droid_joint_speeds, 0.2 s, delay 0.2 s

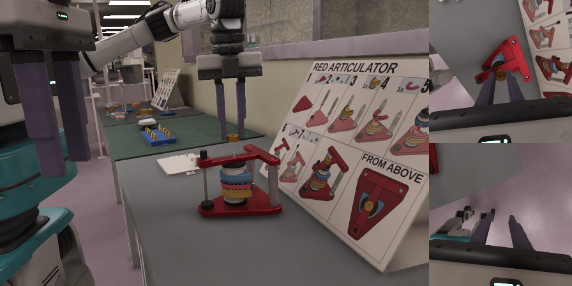R joints -27 122 50 119 124 -91 52, 345 -275 1139, 0 0 -100, -3 -100 0, 43. L joints 112 15 -105 74 113 -88 154, 517 66 1080, 0 0 -100, 99 14 0, 26. Torso joints 404. Base. Camera 557 -610 1238, -11 96 -25, 99 10 -7

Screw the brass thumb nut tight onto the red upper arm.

[0.00, 0.01, 0.00, 0.00, 0.00, 0.00, 0.00, 0.67, -0.10, 0.02, -0.04, 0.05, -0.08, 0.10, 0.02, 0.86, 0.000, 0.000, 0.000, 0.00]
